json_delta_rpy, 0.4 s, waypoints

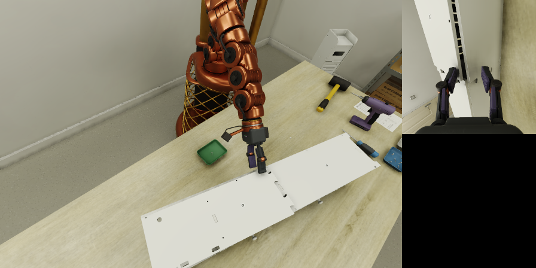R 743 157 905, 67 26 -69, -64 -25 -72, 49. Camera 1049 -35 1475, -59 -1 -81, -10 99 6

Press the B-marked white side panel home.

{"arm": {"position": {"x": -6.4, "y": -2.5, "z": -2.1}, "rotation": {"roll": -0.2, "pitch": 0.3, "yaw": 0.1}, "grip": 0.50}}
